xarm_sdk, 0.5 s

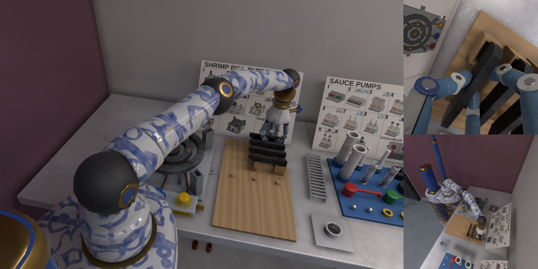R 614 -365 73, 4 0 -100, -100 -1 -4, 21, tips 0 -7 146, 19 15 147, -20 15 147. Base. Camera -219 -205 701, 77 11 -62, 18 -98 6
arm.set_servo_cartesian([613.8, -364.9, 73.1, -178.0, -0.3, -89.3])
arm.set_gripper_position(127)
arm.move_thumb(0.0, -6.7, 146.1)
arm.move_index(19.2, 15.0, 147.0)
arm.move_middle(-19.6, 15.1, 147.2)
base.move(0.0, 0.0, 0.0)

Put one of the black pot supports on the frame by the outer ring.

arm.set_servo_cartesian([613.7, -364.3, 104.6, -178.0, -0.3, -89.3])
arm.set_gripper_position(39)
arm.move_thumb(0.0, 14.1, 133.3)
arm.move_index(15.7, -2.0, 141.6)
arm.move_middle(-13.7, -2.0, 141.5)
